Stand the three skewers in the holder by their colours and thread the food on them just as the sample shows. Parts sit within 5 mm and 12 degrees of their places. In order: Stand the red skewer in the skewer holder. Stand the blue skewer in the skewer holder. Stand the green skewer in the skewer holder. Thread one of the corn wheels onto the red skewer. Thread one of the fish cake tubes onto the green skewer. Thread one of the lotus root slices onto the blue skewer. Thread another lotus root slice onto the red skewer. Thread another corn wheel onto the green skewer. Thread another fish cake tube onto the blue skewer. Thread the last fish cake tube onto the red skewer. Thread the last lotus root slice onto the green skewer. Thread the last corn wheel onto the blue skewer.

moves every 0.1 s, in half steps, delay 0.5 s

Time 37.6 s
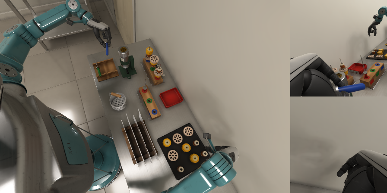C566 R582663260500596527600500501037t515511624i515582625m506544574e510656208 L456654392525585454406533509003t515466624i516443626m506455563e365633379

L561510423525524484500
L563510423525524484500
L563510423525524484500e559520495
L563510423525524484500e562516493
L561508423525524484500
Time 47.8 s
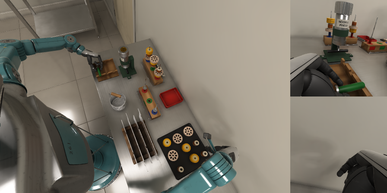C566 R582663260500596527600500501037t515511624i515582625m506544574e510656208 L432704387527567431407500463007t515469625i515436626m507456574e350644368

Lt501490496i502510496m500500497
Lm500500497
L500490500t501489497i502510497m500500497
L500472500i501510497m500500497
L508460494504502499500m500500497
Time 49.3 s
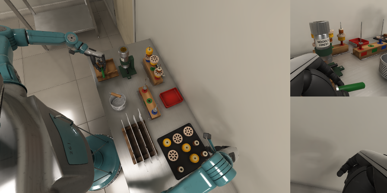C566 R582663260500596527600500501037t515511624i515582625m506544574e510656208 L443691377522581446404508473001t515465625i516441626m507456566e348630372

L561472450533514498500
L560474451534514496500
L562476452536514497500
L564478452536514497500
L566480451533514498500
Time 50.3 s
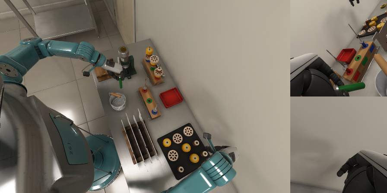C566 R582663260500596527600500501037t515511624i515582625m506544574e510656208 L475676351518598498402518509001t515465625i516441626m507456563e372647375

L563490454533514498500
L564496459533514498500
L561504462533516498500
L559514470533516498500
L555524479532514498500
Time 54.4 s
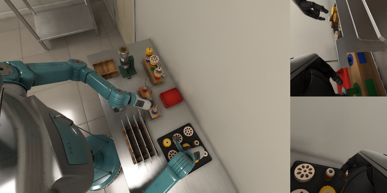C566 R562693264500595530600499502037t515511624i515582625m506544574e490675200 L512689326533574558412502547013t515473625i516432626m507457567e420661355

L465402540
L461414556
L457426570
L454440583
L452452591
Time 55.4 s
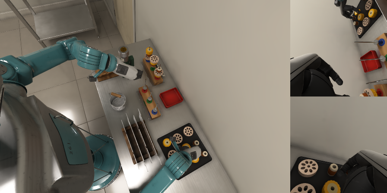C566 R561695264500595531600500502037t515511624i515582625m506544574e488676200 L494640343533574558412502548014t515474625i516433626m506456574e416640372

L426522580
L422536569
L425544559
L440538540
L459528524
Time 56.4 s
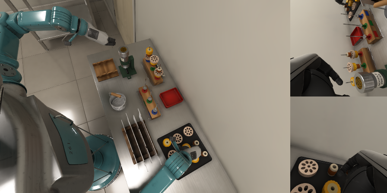C566 R560695264500595531600500502037t515511624i515582625m506544574e488676200 L461642386533574558412502547014t515474625i516433626m506456574e356618379

R516522500
R519536499
R515540500
R506538500
R502530500
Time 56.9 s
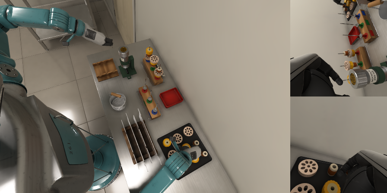C566 R561695264500595531600500502037t515511624i515582625m506544574e488676200 L459644387533574558412502547014t515474625i516433626m506456574e351610377

R500516500
R500506498
hold
hold
Rt500504500i500497500
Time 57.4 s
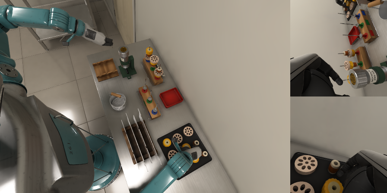C566 R564703264499595531600500502037t515511624i515582625m506544574e487676201 L459644387533574558412502547014t515474625i516433626m506456574e351611377

Rt500506500i500495500
Ri500495500
Rt500504500i500495500
Rt500504500i500495500
hold
Rt500504500i500496500
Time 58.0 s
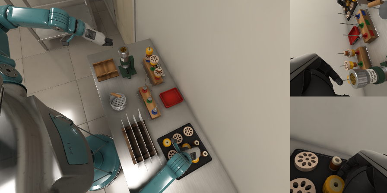C566 R564706264500595531600500502036t515512624i515582625m506544574e487677201 L459644387533574558412502547014t515474625i516433626m506456574e351611377

Rt500499500i500501500
Rt500503500i500497500m500500499
Rt500505499i500495499m500500497
R500496502t500506499i500494499
R499482504500498500500t500506499i500494499m500500497
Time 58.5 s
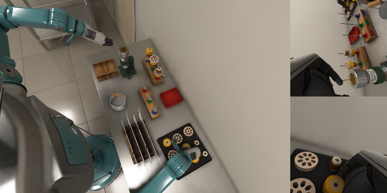C566 R564706264500595531600500502025t515519625i515574625m506544574e487677201 L459644387533574558412502547014t515474625i516433626m506456574e351611377

R497462512m500500497
R494444531500494500500m500500497
R488430555500490500500m500500497
R485424566500488500500
R482422572500488500500m500500497
R478424571500486500500
R471428573500486502500
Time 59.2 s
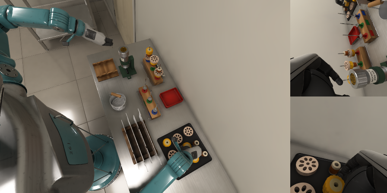C566 R564700266499595531600500503024t515520624i515573625m506544569e488676201 L459644387533574558412502547014t515474625i516433626m506456574e351611377

R463434573500486502500e523472554
R456438575500486500500e526468544
R448446573502486500500e526466534
R442452574502488500500e527462530
R436458572500488500500e525462531
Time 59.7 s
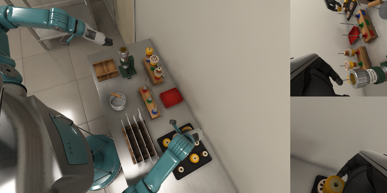C566 R559681283496595530599500514024t515520624i515573625m506544565e495671213 L459644387533574558412502547014t515474625i516433626m506456574e351611377

R432462571500486500500e525458529
R428466572502486500500e527452530
R428470572502488500500e527446532
R429476575500488502500e523444539
R431482575500486502500e510450548
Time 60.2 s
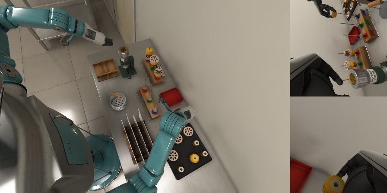C566 R546666303492595530597500526024t515520624i515573625m506544565e502662225 L459644387533574558412502547014t515474625i516433626m506456574e351611377

R432488580500486500500e489466559
R433494582502486500500e473478565
R438500581502488500500
R443504576502488500500e470478558
R455506561500490500500e485470542
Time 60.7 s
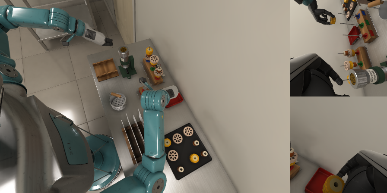C566 R527658322489595528593500537024t515520624i515573625m506544565e509649234 L459644387533574558412502547014t515474625i516433626m506456574e351611377

R471506542500494500500e495470526
R486504521e499484512
hold
hold
hold
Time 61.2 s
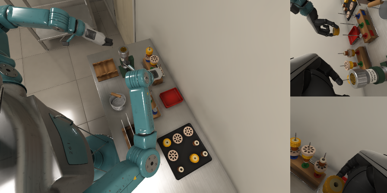C566 R511658343485595527588500547024t515520624i515573625m506544565e503642250 L459644387533574558412502547014t515474625i516433626m506456574e351611377

R500506498
R500516498e506500493
R500520500e508496492
R500522500e508498492
R500532500e502510492
R500546500e496520491
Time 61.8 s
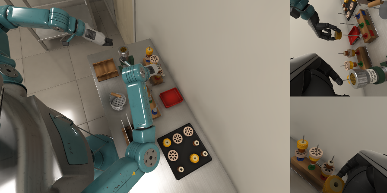C566 R508659347485595527587500549024t515520624i515573625m506544565e503638253 L459644387533574558412502547014t515474625i516433626m506456574e351611377

R500562500
R500572500
R500576498
R500572498t499506499
R500556500
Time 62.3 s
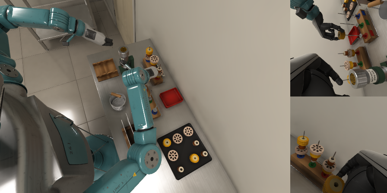C566 R508664347485595527587500549024t515520624i515573625m506544565e504639252 L459644387533574558412502547014t515474625i516433626m506456574e351611377

R500540500
R500520500
hold
hold
R500498500t500504500i501495500
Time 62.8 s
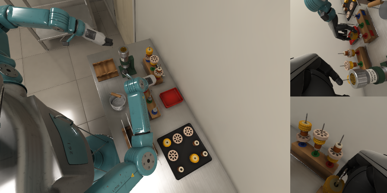C566 R508682347485595527587500549024t515520624i515573625m506544565e501647249 L459644387533574558412502547014t515474625i516433626m506456574e351611377

R500496500t500501500i500498500
Rt500499500i500501500
R500496500t500499500
R500496500t500498500i500502500
R500494500t500498500i500503500
R500478500t500495500i500506500m500500501
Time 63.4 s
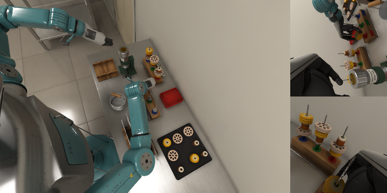C566 R508688347485595527587500549024t514520624i515573625m506544565e500649249 L459644387533574558412502547014t515474625i516433626m506456574e351611377

R500458500t501494500i500506500m500500505e514478503
R500432500i500505500m500500506e517466506
R503412495m500500506e519460505
R518412478m500500504
R538426458m500500503
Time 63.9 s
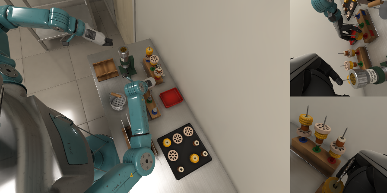C566 R508687347485595527587500549027t514517624i515575625m506544565e500649249 L459644387533574558412502547014t515474625i516433626m506456574e351611377

R552440441
R559448433
R565462426
R568478420e538492425
R570498419e534500418
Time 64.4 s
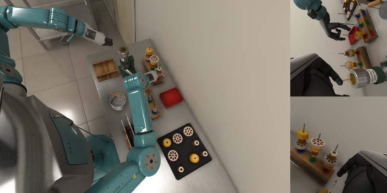C566 R510669345485595527587500549036t515512624i515582625m506544572e504641249 L459644387533574558412502547014t515474625i516433626m506456574e351610377

R570514421e523508417
R568530422e515516417
R565538424e508516420
R565546426e503516422
R565548426
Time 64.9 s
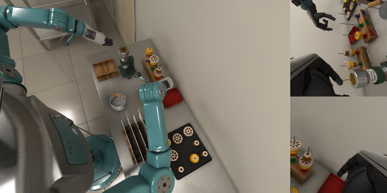C566 R525657327485595527587500549036t515511624i515582625m506544574e515638233 L459644387533574558412502547014t515474625i516433626m506456574e351610377

R564550428
R564552428
R562554429
R560556429
R561556431
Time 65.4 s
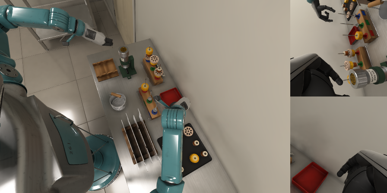C566 R543664306485595527587500549036t515511624i515582625m506544574e518641212 L459644387533574558412502547014t515474625i516433626m506456574e351611377

R561556431
R561554433
R556550436
R544540449
R529528466
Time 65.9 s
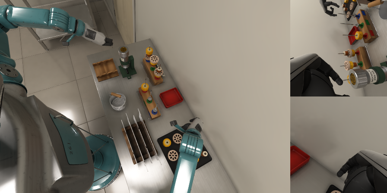C566 R559678287485595527587500549036t515511624i515582625m506544574e516644196 L459644387533574558412502547014t515474625i516433626m506456574e351611377

R515514483e501494494
hold
hold
R500500500
Rt500503500i500497500
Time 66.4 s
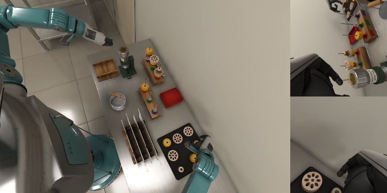C566 R573692270485595527587500549036t515511624i515582625m506544574e514646189 L459644387533574558412502547014t515474625i516433626m506456574e351611377

R503506503t500505500i500495500
R507512506i500495500
R509516506t500504500i500495500
R509516506t500504500
R509518506i500496500
R507520504t500501500i500499500
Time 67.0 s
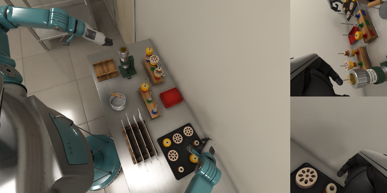C566 R575694268485595527587500549036t515512624i515582625m506544574e514645188 L459644387533574558412502547014t515474625i516433626m506456574e351611377

R506524501t500502500i500497500
R502524500t500501500i501500500
R500524500i501500500
R500522500i500501500
hold
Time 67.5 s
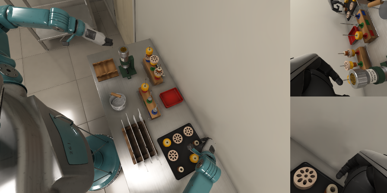C566 R577697270485595527587500549026t515518624i515575625m506544574e514646192 L459644387533574558412502547014t515474625i516433626m506456574e351611377

R500504500
hold
hold
Rt500505500i500495500
hold
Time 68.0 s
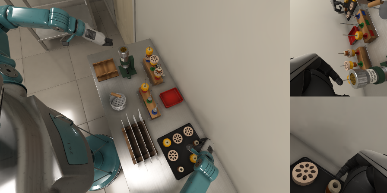C566 R578703270485595527587500549025t515519625i516574625m506544574e514649194 L459644387533574558412502547014t515474625i516433626m506456574e351611377

Rt500505500i500495500
Rt500505500i500495500
Rt500504500i500495500
Rt500504500i500495500
Rt500505500i500495500
Rt500501499i500498499
Rt500503499i500496499m500500499
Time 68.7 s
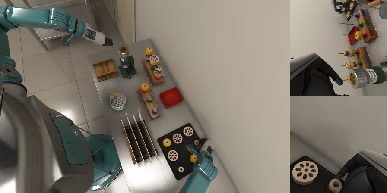C566 R578704270485595527587500549018t515524625i516570626m506544574e513649194 L459644387533574558412502547014t515474625i516433626m506456574e351611377

Rm500500497
R499490504t500505499i500496499
R494474507m500500497
R481456518
R461446539
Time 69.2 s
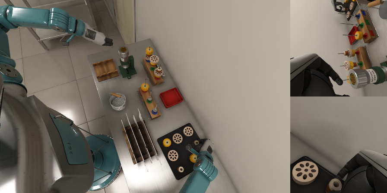C566 R578704270485595527587500549012t515528625i516565626m506544574e513649194 L459644387533574558412502547014t515474625i516433626m506456574e351611377

R446440556
R438440563
R434440564
R432438565
R431438567
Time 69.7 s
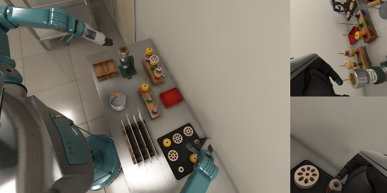C566 R576699272485595527587500549011t515528624i515564625m506544570e514648193 L459644387533574558412502547014t515474625i516433626m506456574e351611377

R431442567e510488542
R431442567
R430444564
R429446566
R427448566
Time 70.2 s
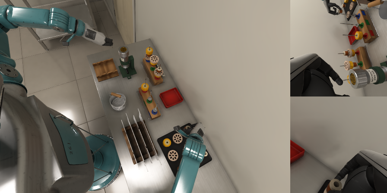C566 R561683288485595527587500549010t515529624i515564625m506544570e515646197 L459644387533574558412502547014t515474625i516433626m506456574e351611377

R427452568
R424458569
R422466569e489482576
R422474569e485482575
R433482561
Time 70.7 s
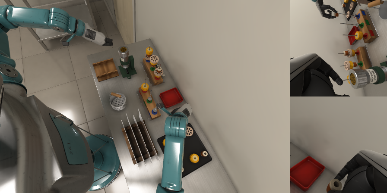C566 R542668305485595527587500549010t515529624i515564625m506544570e517644210 L459644387533574558412502547014t515474625i516433626m506456574e351611377

R449492547
R470498527
R487500511
R498500501
hold
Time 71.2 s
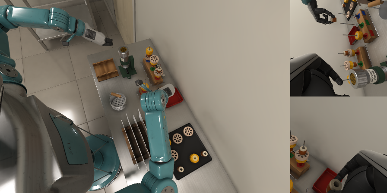C566 R523658323485595527587500549010t515529624i515564625m506544570e515640230 L459644387533574558412502547014t515474625i516433626m506456574e351611377

hold
R500506500
R500514498
R500520498
R500520500
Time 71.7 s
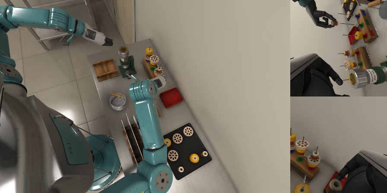C566 R515657330485595527587500549010t515529624i515564625m506544570e512639238 L459644387533574558412502547014t515474625i516433626m506456574e351611377

R500520500
R500524500
R500538500
R500554500
R500564500
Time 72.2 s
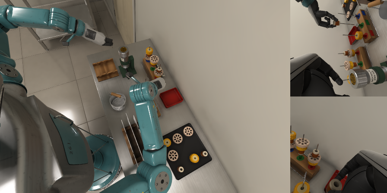C566 R515660330485595527587500549010t515529624i515564625m506544570e512640237 L459644387533574558412502547014t515474625i516433626m506456574e351611377

R500568500e491526485
R500568500
R500562500
R500548500
R500532500
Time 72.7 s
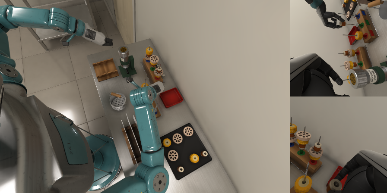C566 R515670330485595527587500549010t515529624i515564625m506544570e511645235 L459644387533574558412502547014t515474625i516433626m506456574e351611377

R500516500
hold
hold
hold
R500498500t500502500i500498500
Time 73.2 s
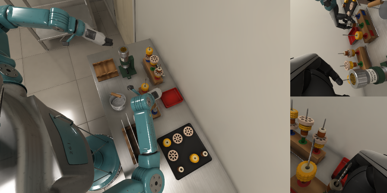C566 R515685330485595527587500549010t515529624i515564625m506544570e508652233 L459644387533574558412502547014t515474625i516433626m506456574e351611377

Rt499500500i500499500
R500496500t500499500i500501500
R500496500t500498500i500502500
R500496500t500498500i500503500
R500494500t500497500i500503500
R500478500t501492500i500509500m500500502
R500456500t501486500i500514500
R500430498t501483500i500517500m500500502
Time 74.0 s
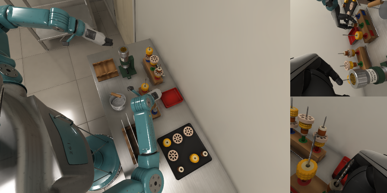C566 R515686330485595527587500549011t515528624i515564625m506544570e507652232 L459644387533574558412502547014t515474625i516433626m506456574e351611377

R506412491500498500500t500486500i500513500m500500502e524458504
R524416469500492500500m500500502
R543430445500488500500
R553444429500484500500m500500501
R557456422500482500500
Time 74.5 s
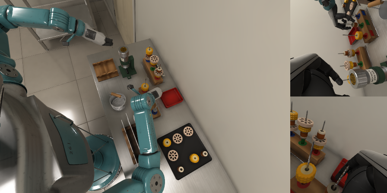C566 R515681330485595527587500549024t515520624i515574626m506544571e508651233 L459644387533574558412502547014t515474625i516433626m506456574e351611377

R558486418500480500500
R554520417500478500500
R544554425500478502500
R535578437500480502500e491518421
R534588441500482500500
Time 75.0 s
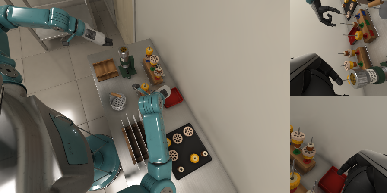C566 R523662320483595526583500555044t515506624i515587626m506544574e516642225 L459644387533574558412502547014t515474625i516433626m506456574e351611377

R539584438500484500500
R546578433500484500500
R549574432500484500500
R550568432498484500500
R548562434498484500500
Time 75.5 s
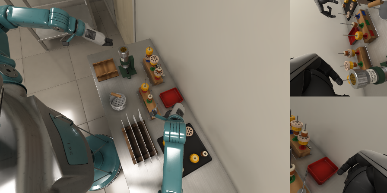C566 R535669300478595522571500570045t515506624i515587626m506544574e517644202 L459644387533574558412502547014t515474625i516433626m506456574e351611377

R538548448500486500500
R528532464500490498500
R515516483
hold
R500500500
